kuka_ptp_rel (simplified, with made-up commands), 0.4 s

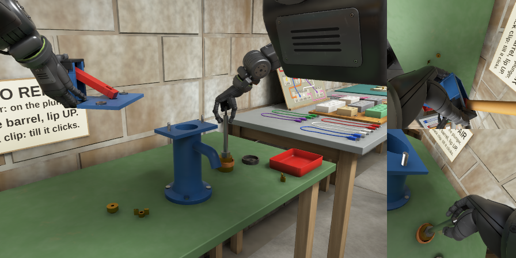R joints 83 45 -111 100 51 -37 48, 544 -138 179, -2 -1 -100, 87 50 -2, 22, tips 11 22 104, 21 56 106, 5 56 105, -8 35 50, -19 34 46. L joints 100 88 -112 109 117 -36 144, 517 333 347, 75 -66 -7, 11 1 99, 81, tips 13 10 103, 19 -95 102, 4 -94 105, -9 -96 100, -24 -82 89. Torso joints 805. Base. Camera -193 462 414, 81 -52 -27, -55 -84 -2

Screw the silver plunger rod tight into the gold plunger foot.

R: PTP_REL {A1 -0.97, A2 -1.35, A3 2.64, A4 -10.73, A5 49.73, A6 -1.81, A7 -70.07}
R: GRIP(20.8)
R: SET_thumb({thumb_x 0.0, thumb_y 1.1, thumb_z 0.1})
R: SET_index({index_x -1.0, index_y 0.0, index_z 0.1})
R: SET_middle({middle_x 0.5, middle_y -1.1, middle_z -0.1})
R: SET_ring({ring_x 0.1, ring_y -1.6, ring_z 2.6})
R: SET_little({little_x -0.1, little_y -0.2, little_z 2.3})
L: PTP_REL {A1 0.42, A2 0.19, A3 0.32, A4 0.32, A5 -0.47, A6 -0.55, A7 0.78}
L: GRIP(77.1)
SET_torso({t1 -3.6})
